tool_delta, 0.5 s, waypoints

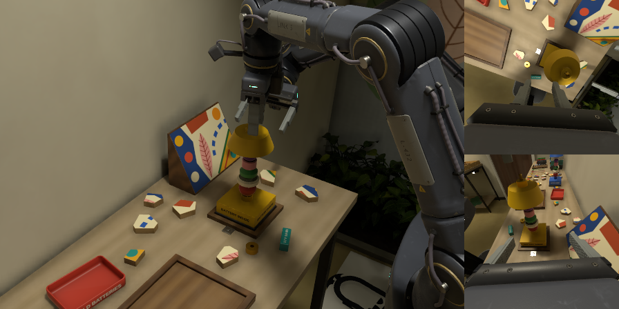R 94 588 1079, -41 47 -78, -89 0 46, 110. L 68 482 879, 0 100 1, 25 -1 97, 42. Base. Camera 1566, 2 54 84, 100 -4 0

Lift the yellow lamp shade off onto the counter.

R500500500 L517551502500500568500 B500500500
